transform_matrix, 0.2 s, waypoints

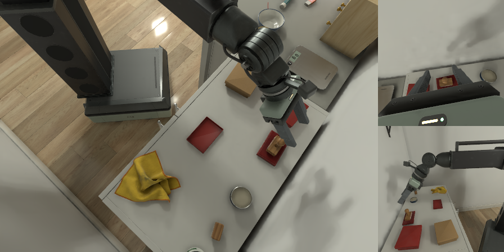R 637 -693 173, 53 -44 -73, -65 -76 -1, 66. Camera 335 -849 706, 4 34 -94, 100 -9 1
matrix: 0.549 -0.649 0.527 0.637 -0.475 -0.761 -0.442 -0.693 0.688 -0.008 -0.726 0.173; gripper: 0.066

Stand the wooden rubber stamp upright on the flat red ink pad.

done
